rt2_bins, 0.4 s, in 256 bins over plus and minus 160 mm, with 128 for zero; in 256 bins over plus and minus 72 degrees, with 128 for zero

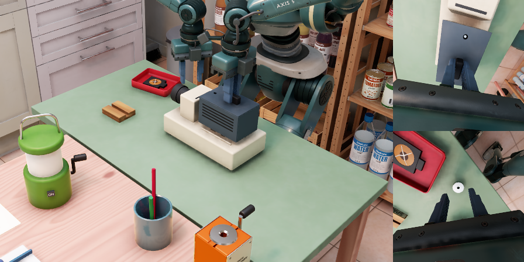R 287 -66 62, 0 0 -100, -86 51 0, 40. L 418 192 166, 1 -1 -100, -100 2 -1, 14. Base. Camera 1338 912 854, -61 -55 -56, -68 73 3

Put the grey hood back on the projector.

0 128 128 128 128 128 128 162 128 128 124 128 128 128 235 128 128 128
